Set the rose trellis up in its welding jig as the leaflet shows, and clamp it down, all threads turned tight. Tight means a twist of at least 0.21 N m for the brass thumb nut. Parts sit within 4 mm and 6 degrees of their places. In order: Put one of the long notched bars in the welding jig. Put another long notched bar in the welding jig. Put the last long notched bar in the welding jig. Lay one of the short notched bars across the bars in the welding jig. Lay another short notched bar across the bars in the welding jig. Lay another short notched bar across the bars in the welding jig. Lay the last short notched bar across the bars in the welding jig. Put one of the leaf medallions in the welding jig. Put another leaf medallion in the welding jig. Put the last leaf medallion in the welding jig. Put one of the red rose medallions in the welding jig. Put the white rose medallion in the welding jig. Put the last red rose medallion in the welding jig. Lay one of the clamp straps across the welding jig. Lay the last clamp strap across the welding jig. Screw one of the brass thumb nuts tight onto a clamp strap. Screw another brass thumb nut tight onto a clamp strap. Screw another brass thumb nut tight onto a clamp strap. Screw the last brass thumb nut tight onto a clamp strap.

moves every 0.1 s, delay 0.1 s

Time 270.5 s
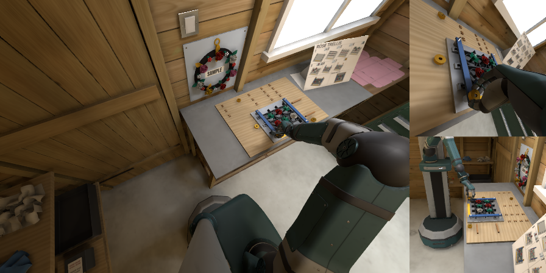C562 R609679347505600498538500592021t512528624i524563625m506564625e574558269 E563563

R503500499505517510500t509537484i497484494m499482492
R503500499506516509500t510538482i497483493m499481491
R502500499504510506500
Rt513538483
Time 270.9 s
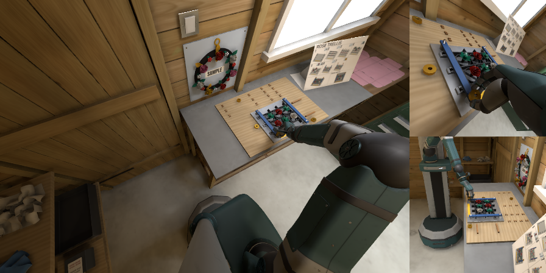C562 R609679347491599506558500582019t509529623i525562625m506565625e575558269 E563563

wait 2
Rt511529489i497488495m498485493
Rt504510498i499496499m499495499
Rt500499500i500501500m500501500
Rt500497500i500503500m501503500
Rt500496500i500505500m501505500
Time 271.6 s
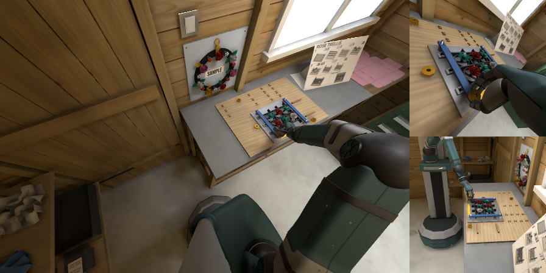C562 R609679347491599506559500581021t508528624i526563625m506566625e575558269 E563563

Rt504492500i500510500m500510500
Rt506492500i499510500m500506500
Rt505496500i499505500m499502500
Rt503500500
